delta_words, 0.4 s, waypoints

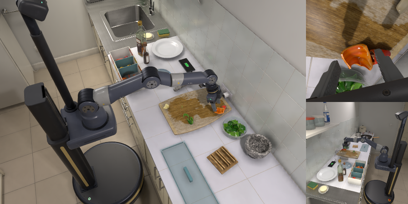R 346 1155 917, 30 94 -17, 49 0 87, 59. Base. Camera 1226, -3 77 64, 100 4 0

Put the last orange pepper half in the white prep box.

R right 12 down 36 near 7 tipaway 0
